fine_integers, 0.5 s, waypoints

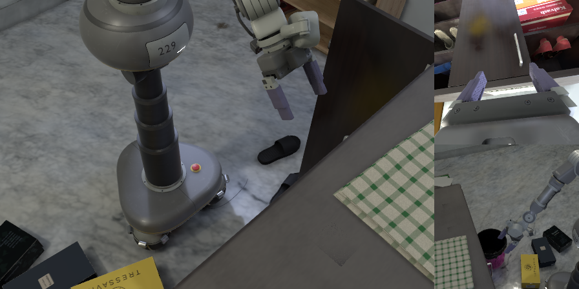R 639 -23 1223, 64 0 -77, 0 100 0, 94. Camera 988 -580 1882, -46 42 -78, 68 73 -1
63927,-2303,122275,-27,24467,17,9388

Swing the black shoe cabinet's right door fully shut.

done
